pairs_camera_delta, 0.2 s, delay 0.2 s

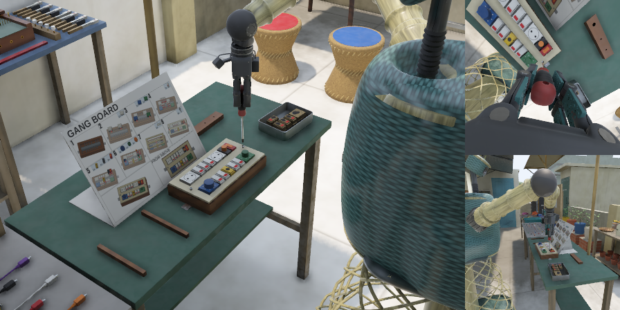R 29 -172 1726, 1 81 58, 5 -58 81, 30. Base. Camera 1905, -2 -81 -59

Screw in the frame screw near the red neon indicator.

position x=+1 y=+15 z=+10 rotation rx=+0.0 ry=-0.1 rz=+0.1 grip=-30 | base forward=+0 left=+0 turn_left=+0.0
